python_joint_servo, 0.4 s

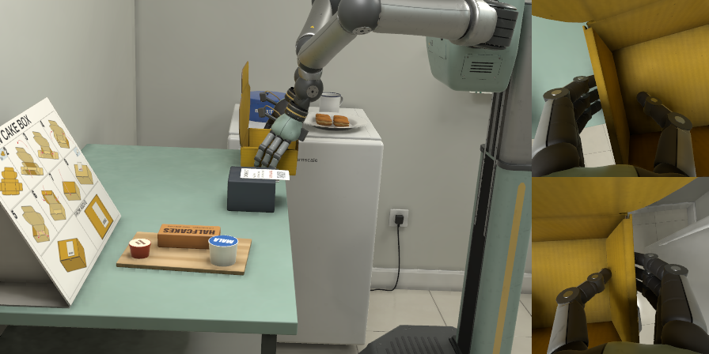R joints 94 19 -117 101 -66 -27 -96, 579 -104 32, 44 -11 -89, -7 -99 8, 26, tips 0 -22 144, 23 22 146, 0 22 146, -23 22 146. L joints 97 22 -122 102 -55 -23 -125, 580 107 27, 41 0 -91, -35 -92 -16, 51, tips 0 34 145, 23 -34 147, 0 -34 146, -23 -35 147. Torso joints 800. Base. Camera 637 1938 559, -2 -95 -30, -100 1 4
right.servo_j([1.649, 0.323, -2.049, 1.757, -1.153, -0.473, -1.667])
right.gripper.move(0.026)
right.move_thumb(0.000, -0.022, 0.144)
right.move_index(0.023, 0.022, 0.146)
right.move_middle(0.000, 0.022, 0.146)
right.move_ring(-0.023, 0.022, 0.146)
left.servo_j([1.698, 0.391, -2.128, 1.785, -0.964, -0.399, -2.189])
left.gripper.move(0.051)
left.move_thumb(0.000, 0.034, 0.145)
left.move_index(0.023, -0.034, 0.147)
left.move_middle(0.000, -0.034, 0.146)
left.move_ring(-0.023, -0.035, 0.147)
torso.move(0.800)
base.move(0.000, 0.000, 0.000)

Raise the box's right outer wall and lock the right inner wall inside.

right.servo_j([1.647, 0.327, -2.049, 1.748, -1.144, -0.466, -1.681])
right.gripper.move(0.032)
right.move_thumb(0.000, -0.027, 0.146)
right.move_index(0.023, 0.024, 0.147)
right.move_middle(0.000, 0.024, 0.147)
right.move_ring(-0.023, 0.023, 0.147)
left.servo_j([1.674, 0.357, -2.145, 1.752, -0.973, -0.418, -2.179])
left.gripper.move(0.066)
left.move_thumb(0.000, 0.050, 0.147)
left.move_index(0.023, -0.035, 0.147)
left.move_middle(0.000, -0.035, 0.146)
torso.move(0.799)
